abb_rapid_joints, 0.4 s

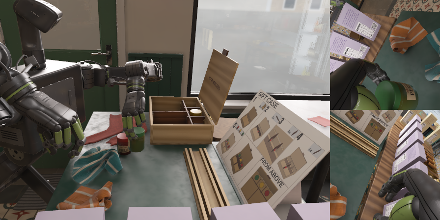R joints 131 82 -87 135 102 -88 42, 321 -265 1050, -1 1 -100, 97 26 0, 28, tips 15 25 124, 24 69 125, 6 69 125, -10 40 66, -22 39 59. L joints 86 47 -70 132 87 -67 -4, 354 57 943, 26 2 -96, -7 100 1, 49, tips 15 -14 124, 24 -78 125, 6 -77 125, -10 -43 56, -22 -42 51. Torso joints 311. Base. Camera 666 -646 1347, -27 88 -38, 95 30 4
T_ROB_R: MoveAbsJ [130.8,81.6,-86.7,135.1,101.9,-87.8,42.1], vmax, fine, tool0;
T_ROB_R: g_MoveTo 28.4;
T_ROB_R: Set_thumb [15.2,25.1,124.0];
T_ROB_R: Set_index [24.2,68.6,125.0];
T_ROB_R: Set_middle [5.9,68.6,124.8];
T_ROB_R: Set_ring [-9.9,40.3,65.9];
T_ROB_R: Set_little [-21.6,39.2,59.4];
T_ROB_L: MoveAbsJ [86.5,47.3,-70.3,132.3,86.6,-67.0,-3.9], vmax, fine, tool0;
T_ROB_L: g_MoveTo 49.0;
T_ROB_L: Set_thumb [15.4,-13.6,124.5];
T_ROB_L: Set_index [23.9,-77.9,125.4];
T_ROB_L: Set_middle [6.2,-77.4,125.2];
T_ROB_L: Set_ring [-10.2,-43.0,55.7];
T_ROB_L: Set_little [-22.0,-41.9,51.0];
Set_torso [310.7];
Set_base [0.0,0.0,0.0];

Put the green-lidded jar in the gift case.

T_ROB_R: g_MoveTo 28.3;
T_ROB_R: Set_thumb [15.1,25.3,123.7];
T_ROB_R: Set_index [24.2,68.2,124.8];
T_ROB_R: Set_ring [-9.9,40.3,66.0];
T_ROB_R: Set_little [-21.3,39.0,58.8];
T_ROB_L: MoveAbsJ [88.9,53.0,-65.6,130.8,95.1,-70.0,-9.1], vmax, fine, tool0;
T_ROB_L: g_MoveTo 34.3;
T_ROB_L: Set_thumb [17.1,-40.9,119.3];
T_ROB_L: Set_index [22.3,-64.8,123.4];
T_ROB_L: Set_middle [6.0,-63.2,121.3];
T_ROB_L: Set_ring [-10.6,-43.6,55.4];
T_ROB_L: Set_little [-21.4,-41.1,50.8];
